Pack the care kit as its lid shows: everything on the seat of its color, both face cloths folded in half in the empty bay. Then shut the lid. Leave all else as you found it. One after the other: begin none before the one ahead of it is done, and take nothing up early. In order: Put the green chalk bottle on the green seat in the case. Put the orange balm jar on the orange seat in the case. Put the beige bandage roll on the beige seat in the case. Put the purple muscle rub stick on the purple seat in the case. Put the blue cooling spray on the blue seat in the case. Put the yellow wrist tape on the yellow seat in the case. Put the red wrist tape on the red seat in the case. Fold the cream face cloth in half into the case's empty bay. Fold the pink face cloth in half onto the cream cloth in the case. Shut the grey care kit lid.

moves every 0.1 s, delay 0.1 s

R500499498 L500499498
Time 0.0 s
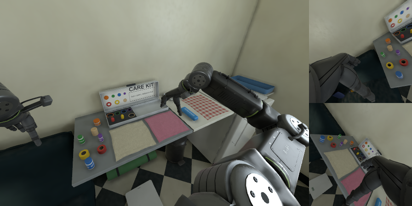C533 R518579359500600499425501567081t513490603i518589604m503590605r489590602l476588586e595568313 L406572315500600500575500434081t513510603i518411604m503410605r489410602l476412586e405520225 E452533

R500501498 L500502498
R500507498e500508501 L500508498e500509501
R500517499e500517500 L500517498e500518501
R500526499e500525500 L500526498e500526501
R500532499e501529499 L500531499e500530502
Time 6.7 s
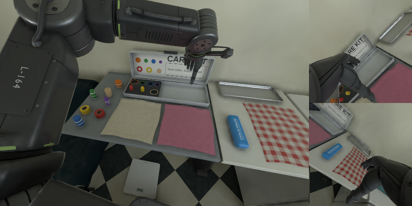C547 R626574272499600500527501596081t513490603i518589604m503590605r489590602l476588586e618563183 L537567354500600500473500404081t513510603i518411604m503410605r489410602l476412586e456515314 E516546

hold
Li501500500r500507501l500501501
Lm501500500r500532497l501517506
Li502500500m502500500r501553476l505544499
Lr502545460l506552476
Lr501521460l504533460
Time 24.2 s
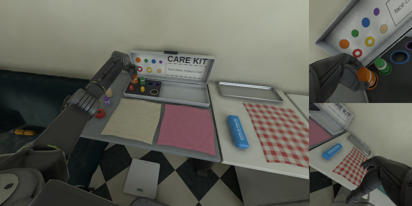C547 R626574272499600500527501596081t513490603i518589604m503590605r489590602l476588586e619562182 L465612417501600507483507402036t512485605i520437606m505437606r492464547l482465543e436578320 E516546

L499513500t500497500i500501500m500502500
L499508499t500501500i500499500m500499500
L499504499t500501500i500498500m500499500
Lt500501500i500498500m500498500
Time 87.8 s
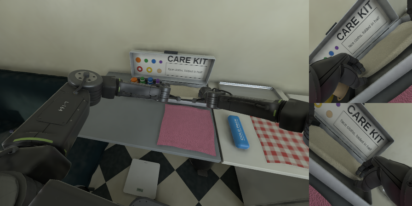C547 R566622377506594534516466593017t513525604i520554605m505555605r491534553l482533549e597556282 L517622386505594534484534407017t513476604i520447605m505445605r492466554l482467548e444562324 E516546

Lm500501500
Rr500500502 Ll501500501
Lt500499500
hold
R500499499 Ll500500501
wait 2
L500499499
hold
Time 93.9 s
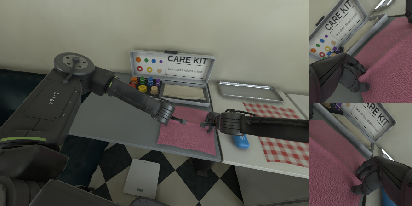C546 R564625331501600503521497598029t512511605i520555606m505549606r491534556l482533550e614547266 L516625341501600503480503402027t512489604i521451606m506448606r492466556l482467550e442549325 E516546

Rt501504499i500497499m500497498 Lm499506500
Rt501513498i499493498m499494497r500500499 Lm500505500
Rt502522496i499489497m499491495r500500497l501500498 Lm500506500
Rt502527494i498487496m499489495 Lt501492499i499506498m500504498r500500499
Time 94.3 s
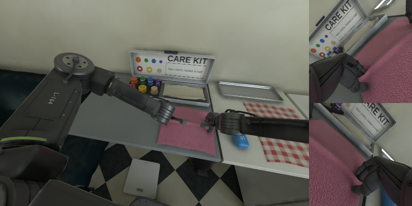C546 R564625331501600503521497598026t512512604i520553605m505546605r491534556l482533550e614547266 L515625341501600503480503402025t512489604i520452606m505451606r492466556l482467550e442549325 E516546

Rl501500498 Lt501483498i498510497m499508496r500500498l500500498
Rt503522494i499494498m500494498r500500498l501500498 Lt502475495i498512495m499512493r500500497
Ri499495499r500500498 Lt502474494i498511496m499511495l501500498
Rt502517495i499494499m499493498r500500498l500500498 Lt503475494r500500498l501500498
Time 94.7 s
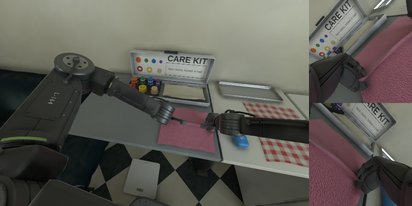C546 R564625331501600503521497598003t512525603i518542602m505539602r491534553l483533547e614547267 L515625341501600503480503402013t512485604i519461604m505459603r492466554l482467549e442549325 E516546

Rt502518494i499494498m498492497r500500498l500500498 Lt502481495i498507498m499505499r500500498
Rt502520494i499493498m498491497r500500498 Lt502480494i497508497m499506498r500500498l500500498
Rt502521493i499493498m498491496r500500498l500501498 Lt502479493m499507497r500500498l500500498
Rm498491496r500501498 Lt502477492i496508496m499508497r500500498
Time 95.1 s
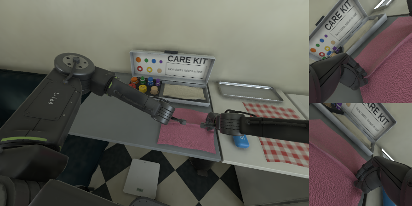C546 R564625331501600503521497598002t512524603i518540603m505537603r492533550l482533545e614547267 L516625341501600503480503402002t513478604i519464603m505463602r492466552l482467546e442549325 E516546

Rt503523492i498492497 Lr500500498l500500498
R501502500m498491495r500501499l500501499e498498502 L499502501t502476492m499508497r500500498
R501493500t503524492i499492497r500501499 L499492500t502475492r500499498l500499498
R501480500 L499480500e496485499
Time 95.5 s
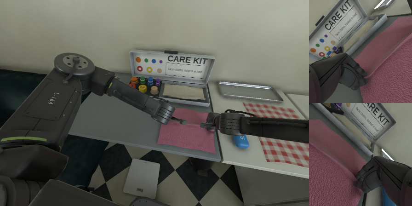C546 R564625331501600503521497598001t512524604i517538604m505536604r492535548l482535543e614547267 L515625341501600503480503402001t513478604i519464603m505465603r492466549l482466544e442549325 E516546

R500464499t503524492r500501499 L499464500m499507495e494474497
R499449498t502525491i496493496 L499450498t502475491r500499499l500499500e496458494
R499443497t502525491i496493497 L499442498e496453491
R499440499 L499440499e492460490
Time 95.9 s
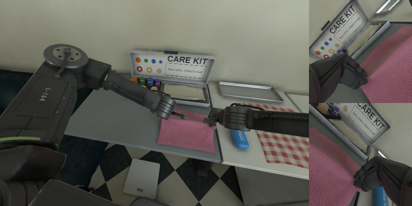C547 R564615331501600503521496598000t513525604i521537604m505537605r492536547l482535543e614542264 L515614340501600503480503402000t513477604i520464603m505465604r492465547l482465543e440543323 E516546

R499441504502500500500t502525491 L499441504502500500500r499499499e489469490
R498444511504499499500 L498445511504500500500
R496451527509498498500 L496452525509499498500
R495460542513498497500 L494462539514498497500
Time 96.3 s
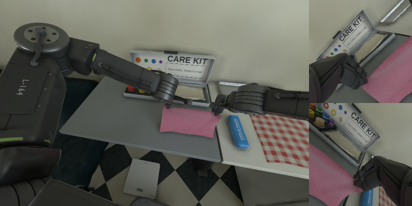C547 R564598332501600505520495598000t513525605i521537604m505538605r492536547l482535543e614532260 L515598342501600505480505402000t513477604i520464603m505465604r491464547l482465543e437531320 E516546

R495470555517498496500e483496522 L494472552517497497500
R497479562518498496500e481502527 L497481560518498497500e499502501
R502487566517498497500e480507529 L501488564517498497500e505506503
R506492567516499497500e480513530 L505493566516499497500e511511506
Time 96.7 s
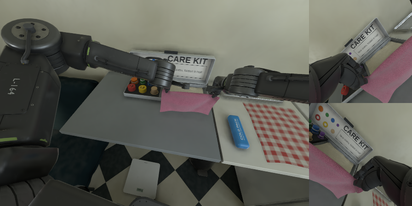C547 R563586351504597523517477596000t513525605i521537604m506538605r492536547l482535543e610529264 L514587360504597523483523404000t513477604i520464603m505465604r491464547l482465543e435529319 E516546

R510497567515499497500e479518531 L509497567515499497500e517514507
R511500568515500497500e477521531 L511500568514500497500e522518509
R512501568514500497500e474524532 L511502568514500497500e526520509
R512501568514500498500e470526533 L512502567514500497500e529522508
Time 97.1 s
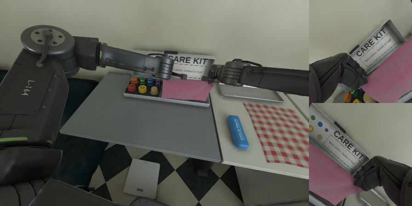C547 R565585370506593536516464592000t513526605i521537604m506538605r492536547l482535543e603533274 L516585379506593536484536408000t512477604i520464604m505465604r491464547l482465543e439532321 E516546

R512502566513499498500e466527532 L512501566514500497500
R512502563513500498500 L511501563513500498500
R510502553511500497500 L509501553511500498500
R508501541509500498500 L507501541509500499500
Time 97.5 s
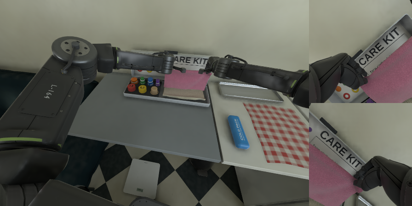C547 R569585395508587549515450585000t513526605i521537604m506538605r492536547l482535543e593541283 L520586403508586550486550415000t512476604i520463604m505465604r491464547l482465543e448539323 E516546

R505501524 L504501525
R502500511504500499500
hold
hold
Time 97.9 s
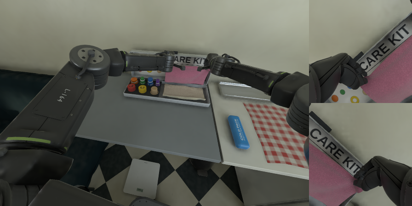C547 R571585403509584554514445583000t513526605i521537604m506538606r492536547l482535543e585546288 L521586412509583554486555418000t512476604i520463604m505465604r491464547l482465543e455544323 E516546

hold
hold
hold
hold
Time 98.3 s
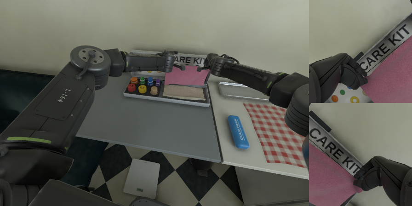C547 R571586404510583555514444582000t513526605i521537604m506538606r492536547l482535543e585547289 L521586412509583555486556418000t512476604i520463604m505465604r491464547l482465543e455544324 E516546

R500500497 L500500498
hold
hold
hold
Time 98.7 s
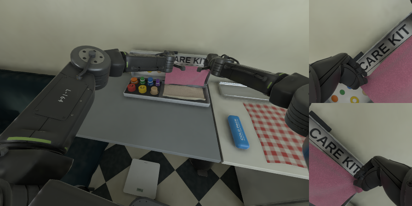C547 R571586403510583555514444582000t513526605i521537604m506538606r492536547l482535543e585547289 L522586412509583555486556418000t512476604i520463604m505465604r491464547l482465543e455544324 E516546

hold
hold
hold
hold
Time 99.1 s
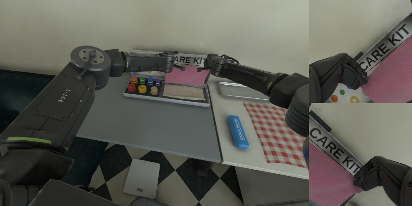C547 R571586403510583555514444582000t513526605i521537604m506538606r492536547l482535543e585547289 L522586412509583555486556418000t512476604i520463604m505465604r491464547l482465543e455544324 E516546

hold
hold
hold
hold
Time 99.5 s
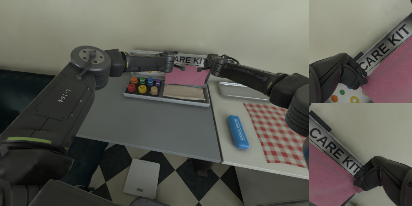C547 R571586403510583555514444582000t513526605i521537604m506538606r492536547l482535543e585547289 L522586412509583555486556418000t512476604i520463604m505465604r491464547l482465543e455544324 E516546

hold
hold
hold
hold
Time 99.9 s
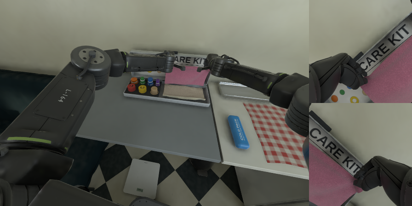C547 R571586403510583555514444582000t513526605i521537604m506538606r492536547l482535543e585547289 L522586412509583555486556418000t512476604i520463604m505465604r491464547l482465543e455544324 E516546

hold
hold
hold
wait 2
R499508497499500500500 L500508497
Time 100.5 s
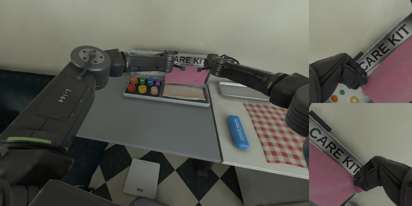C547 R571586403510583555514444582000t513526605i521537604m506538606r492536547l482535543e585547289 L522586412509583555486556418000t512476604i520463604m505465604r491464547l482465543e455544324 E516546

R499517494498500500500 L499517495498501500500
R498524487496500501500 L498524487496501500500
R497525479494500501500e510503495 L496525479494500501500e492503500
R495524472493500502500e515499492 L494524472492500501500e489499500
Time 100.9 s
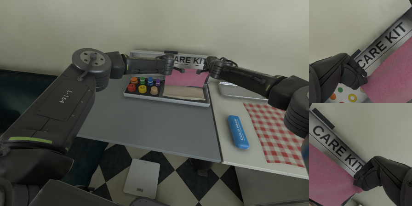C547 R571589403510584554514445583000t513526605i521537604m506538606r492536547l482535543e586549289 L522589412509584554485555418000t512476604i520463604m505465604r491464547l482465543e455546324 E516546

R494524467492500502500 L493524467491500502500
R494526465491500502500 L493525466491500502500
R494528466491500502500 L493528466491500502500
R494530468491500501500 L494530468492500502500
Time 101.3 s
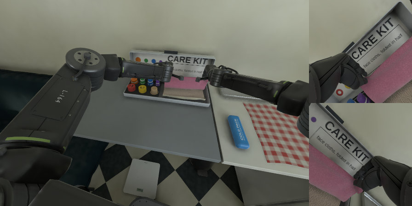C547 R569597394508588547515452586000t513526605i521537604m506538605r492536547l482535543e592549285 L520597403508588547485548413000t512476604i520464604m505465604r491464547l482465543e450546324 E516546

R494532470492500501500 L494531471492500501500
R495532473493500501500e507508495 L495532473493500501500e497509501
R495533476494500501500e505511497 L495532476494500501500
R496530479495500501500e505511497 L496531479496500501500
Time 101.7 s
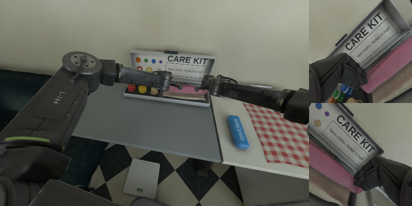C547 R567608383507592538516461591000t513526605i521537604m506538605r492536547l482535543e596551283 L518609392507592538484539409000t512477604i520464604m505465604r491464547l482465543e447549324 E516546

R497528482e502512499 L496528482496500501500t503476492i496507496
R498520488t501519494i497497499m499496496r500500501l500500501e500508500 L498521489t502481495i498502499m500501498r500500501l500500501
R499513495t500507498i499508501m500508499r500499505l500499503e498506501 L499512495t501491498i501491502m501490501r500502505l500501502
R500506499499500500500t499499500i500515502m500514500l501497505e497505502 L500506499t500499500i501482503m500482502r500502507l501502506
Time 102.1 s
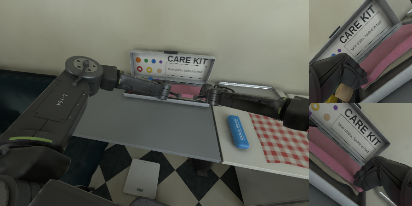C547 R566618377506594534516465592000t513526605i520538604m506538605r492536547l482535543e597554282 L517618386506594534484535408000t513476605i520464603m505464604r491464547l481465543e447552324 E516546

Rt499497500i500515500m499515500l501498505 Lt500501500i501484502m500483501r500501506l501501504
Rm499511500r500498503 Li500487499
Ri500506499m500504500r500499503l500500502 Li499495499m500496500r500500502l500500501
Rr500500502 Lt500502500l500500501
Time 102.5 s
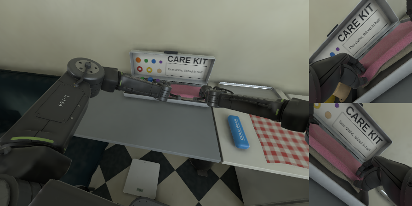C547 R567620377506594534516466593016t512524605i520552605m505554605r492534553l482532548e597555282 L517620386506594533484534407017t513475604i521447606m505445605r491466554l482466548e447553324 E516546

Ri500501501r500500501l500500501 Lm500501500
Rr500500501 Lt499502500l500500501
R499499499
R499498499
hold
Rt500501500 Ll501501500
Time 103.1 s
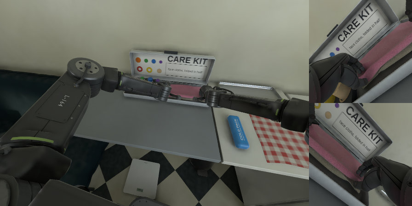C547 R566620377506594534516466593019t512523605i520555606m505555605r492533555l482532550e597555282 L517620386506594534484534407019t512477604i520445605m505445605r491466555l482466549e447553324 E516546

Lt500500501
hold
Lt500499500
Lt500499500
R499496496 L499496496
R498491491 L498491491
R498482487 L497481487
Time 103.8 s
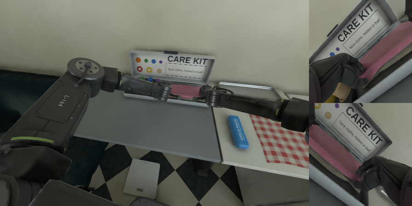C547 R566619377506594534516466593018t512524605i520555606m505555605r492533555l482533550e597555282 L517620386506594534484534407018t512476605i520445605m505445605r491466555l482467550e447553324 E516546

R498472486 L497471486
R500465483t500494500i500505500m500505501e511477490 L498460491t500505499i500495500m500495500
R503462477t500489500i500511500m500511501e516474484 L499452499t500511499i500490500m500489500
R508463468t500485500i500514500m500515500e522473476 L500444508t500515500i500485500m500485500
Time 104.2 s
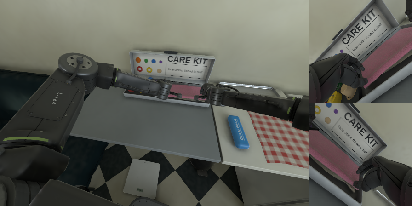C547 R566612373506594534516466592021t512523605i520556606m505556605r492533555l482533550e601550279 L516612383506594534484534407020t512477605i520444605m505444605r491466555l482467550e444548324 E516546

R513464458 L500438515t500516500i500484500m500484500e499468495
R515467449499500501500 L501435522501500500500e502469494
R515469443497500501500 L502435529504501499500e506474495
R512472440495500501500 L504441538507503498500e510483497
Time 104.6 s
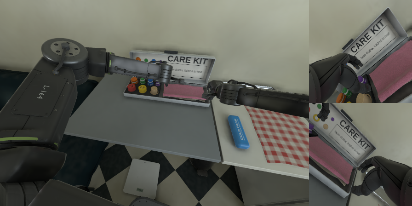C547 R569600362506594534516465592049t512509605i520570606m505570605r492533555l482533550e609542270 L517594387506594534484534407056t512495604i520426606m505426605r491466555l482467550e442538322 E516546

R509475439493500501500 L505449547511504497500e514492499
R506480439491500502500 L506458554514505497500
R503484440489500502500 L507466558516506496500
R502488445489500502500 L507474554516506496500
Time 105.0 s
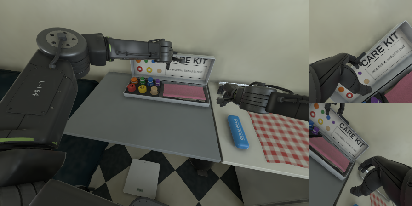C547 R573592343505596529517471594050t512508605i520570606m505571605r492533555l482533550e618536256 L518576401509590542481543412059t512496604i520424605m505425605r491466555l482467550e446534322 E516546

R500491455490500501500 L505480545515505497500
R500494468493499501500 L503488531511503498500
R499497481 L501494517507502499500
R499498491 L500498508
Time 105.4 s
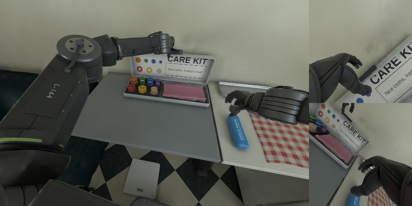C547 R574589328503598519517481597050t512508605i520570606m505571605r492533555l482533550e622534245 L520569417515583554478556420060t512496604i520424605m505425605r491466555l482467550e453538323 E516546

hold
hold
hold
L500506506
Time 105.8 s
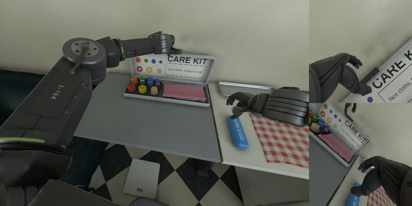C547 R574589326503598517516482597050t512508605i520570606m505571605r492533555l482533550e623535243 L521568419516581556478558422060t512496604i520424605m505425605r491466555l482467550e454539323 E516546

L501514512
L502522516
L503525514t500496500i500502500m500503500
L501527507499500500500t500494500i500508500m500508500
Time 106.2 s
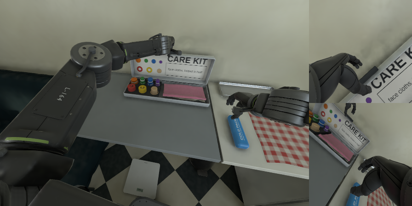C547 R574589326503598517516482597050t512508605i520570606m505571605r492533555l482533550e623534243 L521572423516581556477558422060t512496604i520424605m505425605r491466555l482467550e458543324 E516546

L499525499498500500500t500494500i500511500m500510500e509511500
R499499499 L496515487495500501500t500495500i500504500m500505500e494498501
L494503476492500502500t500495500i500504500m500504500
L493495468488500503500t500499500i500501500m500501500
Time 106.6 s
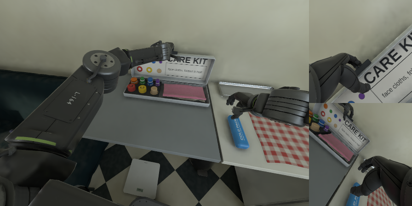C547 R574589326503598517516483597050t512508605i520570606m505571605r492533555l482533550e623534243 L522580424516582555477557421045t512490604i520432606m505433605r491466555l482467550e461547324 E516546

L493491464487500504500t501492499i500506499m500505499r500500499
L493493463488501504500t501484498i499510499m500509498r500500497l500500498
L493496463490501503500t501486498
L492501463495502502500t499505501i500500501m500501501r500500501l500500501e473486497
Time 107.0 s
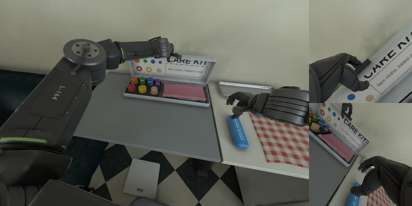C547 R574588326503598517516482597050t512508605i520570606m505571605r492533555l482533550e623534244 L520577414513589544476546415034t513481604i520436605m505434604r491466554l482467549e453539324 E516546

L491506464501503500500t499511502e470491497
L491511463507504498500i501497500m500496501
L491515464512505495500t500504500m500498501
L491518464516505494500
